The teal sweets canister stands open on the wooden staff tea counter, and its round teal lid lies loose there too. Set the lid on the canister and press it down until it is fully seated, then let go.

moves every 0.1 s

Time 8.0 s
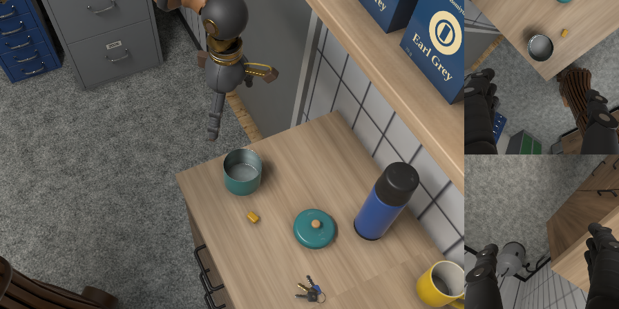C559 R489705199500600500535500594126t500425645i523574647m500574647r477574647e414676226 L495685392500600500465500406126t500576645i523426647m500426647r477426647e427597435

hold
Li500498499r500498499
Li500490495r500490495
Li500486493r500486493
Li500481489r500481489
Li500485491r500485491
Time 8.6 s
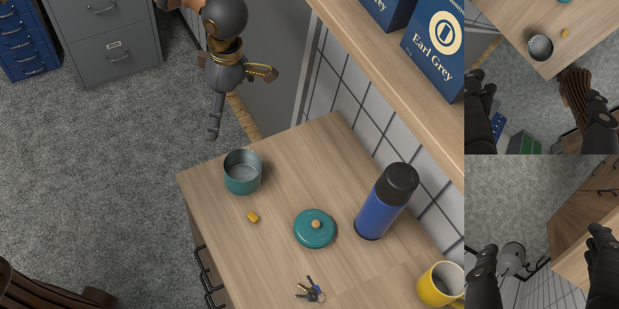C559 R489705199500600500535500594126t500425645i523574647m500574647r477574647e414676226 L495685392500600500465500406126t500576645i523412640m500426647r477412640e427597435

Li500488492r500488492
Li500491493r500491493
hold
Lt500499500m500501500
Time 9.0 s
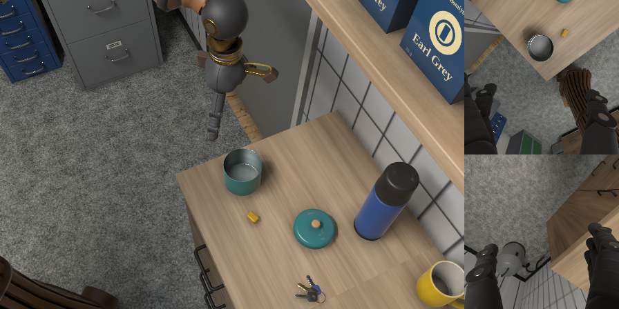C559 R489705199500600500535500594126t500425645i523574647m500574647r477574647e414676226 L495685392500600500465500406126t500576645i523398630m500426647r477398630e427597435

L503502503499500498500t500491500m500509500
L509505507499499495500t500488500m500512500
L516510512498499492500t500489500m500511500
L522514516497498489500t500491499m500511499
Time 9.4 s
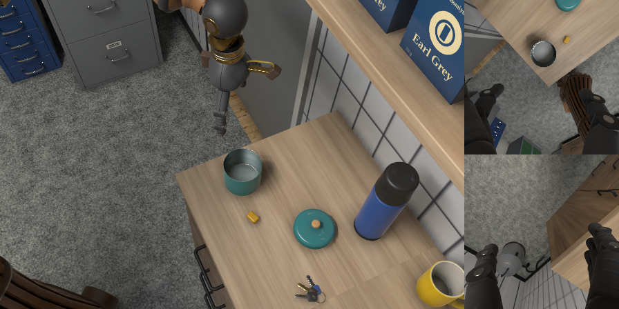C559 R489706199500600500535500594126t500425645i523574647m500574647r477574647e414676226 L499688395507600498466501406109t500565645i523398629m500438647r477398629e426604439

L524518515497497487500t500493500m500511500
L525520512497497486500t500494500m500511500
R499499500 L525520509498497487500t500494500m500512500e490557510
L526523506498496486500t500493499m500512500e494562503
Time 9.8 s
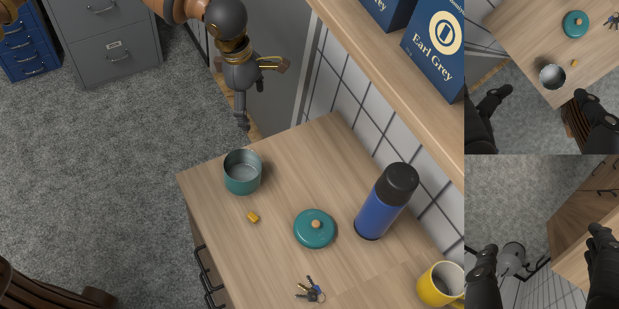C559 R489705199500600500535500594126t500425645i523574647m500574647r477574647e414677226 L510696400526597494471502404088t500557646i523398629m500451647r477398629e421629445

L528526502497495485500t500492499m500505500
L529528497497494486500t500491500m500504500
L527529492498493487500t500491500
L526528487497493488500t500494500m500501500
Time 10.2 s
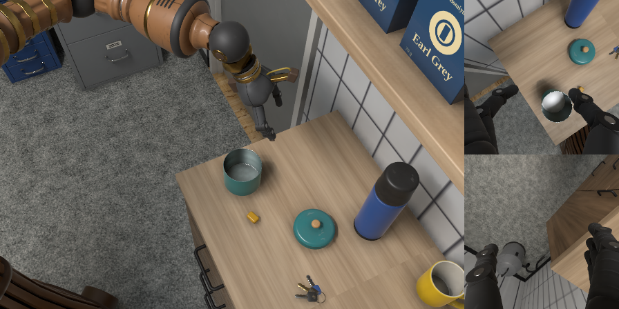C559 R489705199500600500535500594126t500425645i523574647m500574647r477574647e413676227 L523708399545589493479503402072t500548645i523398629m500458647r477398629e419660440

L524529481498493488500t500496500i500502502m500513499r500502502
L524530474498493489500t500499500i500499500m500501500r500499500
L522529466498493490500t500497500
L520527460498494490500t500497500
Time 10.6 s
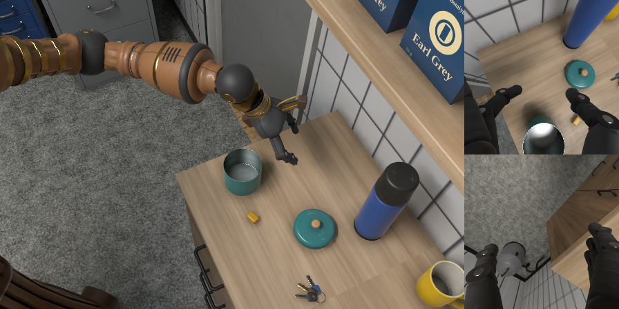C559 R489705199500600500535500594126t500425645i523574647m500574647r477574647e413676227 L533721389558581495490501401065t500545645i523398629m500462647r477398629e420686423

L517524455499495492500
L514521452499495493500t500498500
L511518452500496494500
L507513456500497496500
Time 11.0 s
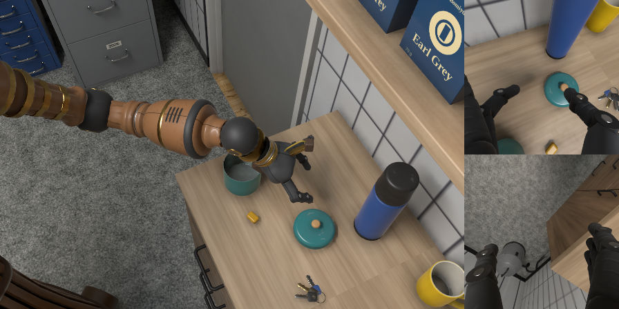C559 R489705199500600500535500594126t500425645i523574647m500574647r477574647e413676227 L540731369566575498496500400065t500543645i523398630m500460647r477398630e422703397

L504509463500498497500
L503507471
L502505479500500498500
L501502486
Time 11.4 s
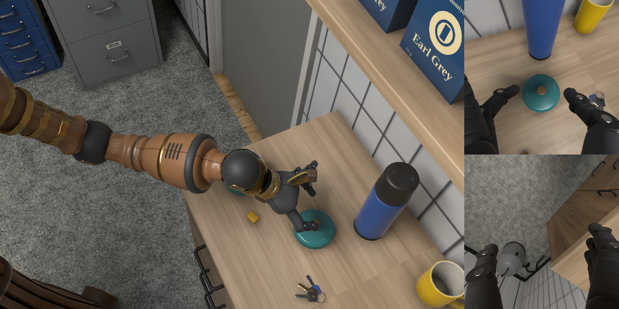C559 R489705199500600500535500594126t500425645i523574647m500574647r477574647e413676227 L542734355569573499498500400064t500542645i523398630m500460647r477398630e422708383

L500501492
hold
hold
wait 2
L502506502t500496500i500499499m500504500r500499499
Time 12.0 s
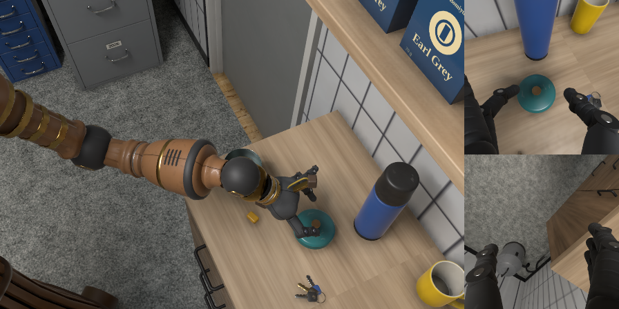C559 R489705199500600500535500594126t500425645i523574647m500574647r477574647e413676227 L542734353569572499498500400064t500542645i523398630m500460647r477398630e422708381

L506513504t500488500m500512500
L507521505m500512500
L507526506t500488500m500511500
L504527504t500496499i500499499m500506499r500499499
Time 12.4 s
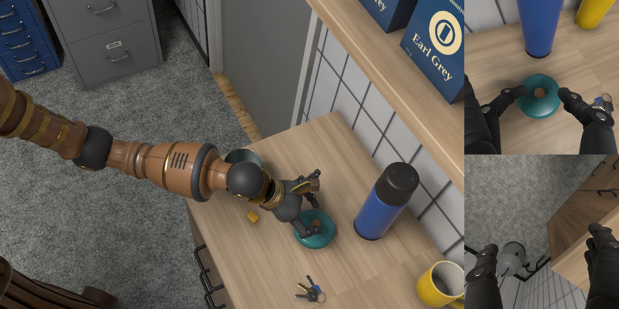C559 R489705199500600500535500594126t500425645i523574647m500574647r477574647e413676227 L545743355569572499498500400042t500532645i523399631m500472647r477399631e422708380

L502523502t500488497i500501501m500517495r500501501
L500519500t500497499i500499499m500504499r500499499
L499514500t500490498i500501500m500513497r500501500
L499509500t500501501i500498498m500494502r500498498
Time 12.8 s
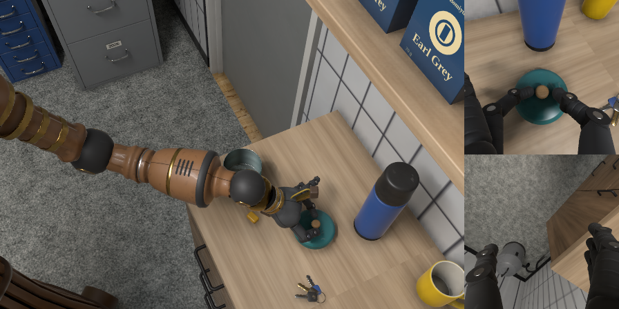C559 R489705199500600500535500594126t500425645i523574647m500574647r477574647e413676227 L545752356569572499498500400024t500524644i523400632m500482644r477400632e422708378

L499505500i500496496m500493502r500496496
Li500496496r500496496
Li500496496r500496496
Lt500497501m500503501
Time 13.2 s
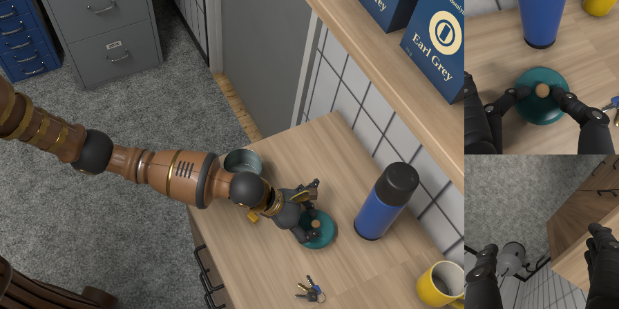C559 R489705199500600500535500594126t500425645i523574647m500574647r477574647e413676227 L545753356569572499498500400032t500525645i523401633m500476646r477401633e422709378

Lt500496500i500496496r500496496
Lt500495500m500505500
Lt500495500m500506500
Lt500495500m500506500
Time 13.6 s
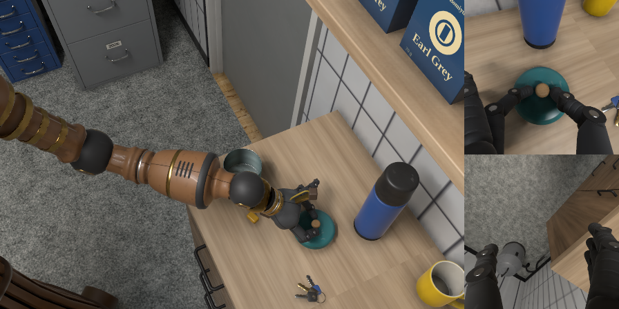C559 R489705199500600500535500594126t500425645i523574647m500574647r477574647e413676227 L545753356569572499498500400022t500521645i523402633m500481647r477402633e422709378

Lt500495500m500505500
Lt500500499m500503500
Lt500492497i500497497m500514494r500497497
Lt500483493i500500499m500527487r500500499
Lt500476489i500503502m500534480r500503502
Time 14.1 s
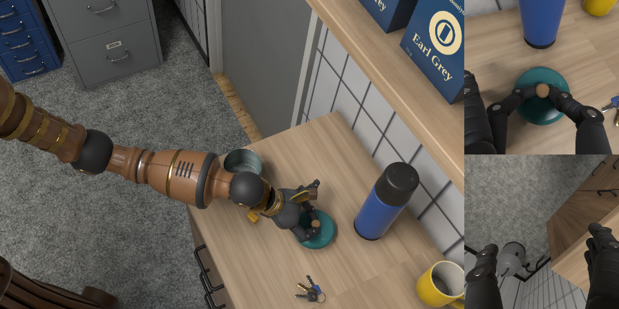C559 R489705199500600500535500594126t500425645i523574647m500574647r477574647e413676227 L545753356569572499498500400015t500518645i523404635m500486646r477404635e422709378

Li500504503r500504503
Lt500477489i500503503m500534481r500503503
Li500502501r500502501
Li500501501r500501501
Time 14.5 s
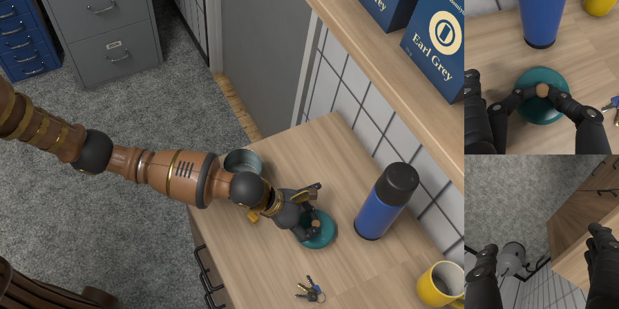C559 R489705199500600500535500594126t500425645i523574647m500574647r477574647e413676227 L545753356569572499498500400014t500518644i523410639m500486646r477410639e422709378

Li500503502r500503502
L500499500500499500500i500505503r500504503
L500494500i500503501r500503501
L499487501500499500500
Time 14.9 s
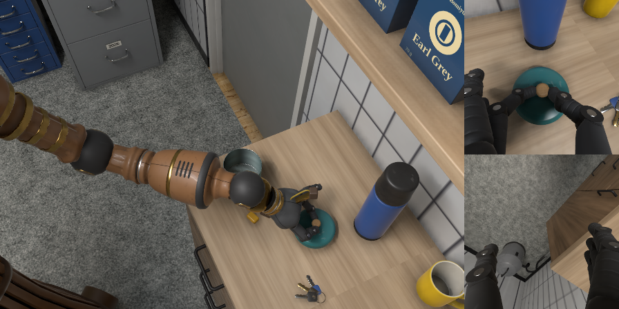C559 R489705199500600500535500594126t500425645i523574647m500574647r477574647e413676227 L545752356569572499499500400014t500518644i523415642m500486646r477414642e422709378

L497478503500498500500i500503501r500499499
L494471506500496500500i500506503
L488466512500495500500
L482465518500495500500i500506503
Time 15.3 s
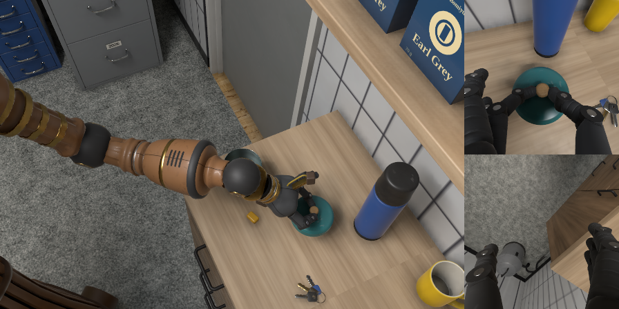C559 R489706199500600500535500594126t500425645i523574647m500574647r477574647e413676227 L542739360569572503505500400014t500518644i523419644m500486646r477416643e421708382

L477469523500495500500
L473475527500495500500
L470482530500495500500
L469488532500494500500
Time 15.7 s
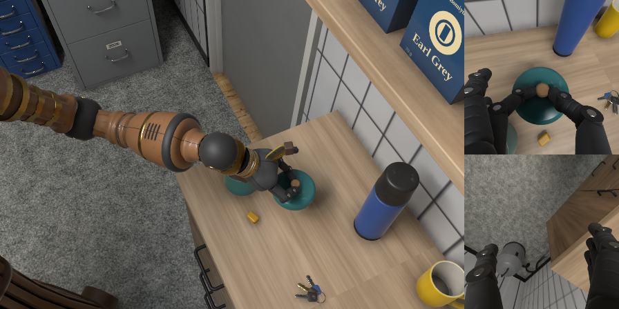C559 R489705199500600500535500594126t500425645i523574647m500574647r477574647e413676227 L530729372569572509513500401014t500518644i523422645m500486646r477416643e414706398

L472493529500495501500
L477496524500496501500
L482498519500497500500
L486500514500498500500
